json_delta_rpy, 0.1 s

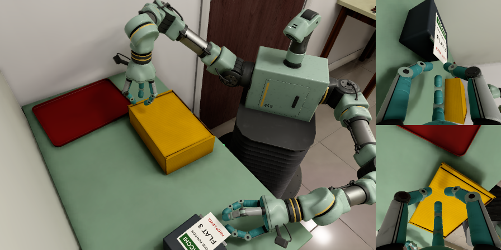R 386 -480 149, 8 -7 -99, -76 65 -11, 30, tips 0 -23 147, 19 11 146, -20 11 146. L 669 -112 71, 31 -91 -28, 28 -19 94, 26, tips 0 21 147, 19 -11 147, -18 -10 147. Base. Camera 1016 -151 768, -67 -17 -73, -29 96 4

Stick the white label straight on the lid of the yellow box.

{"left": {"position": {"x": 2.0, "y": -1.3, "z": 0.1}}}
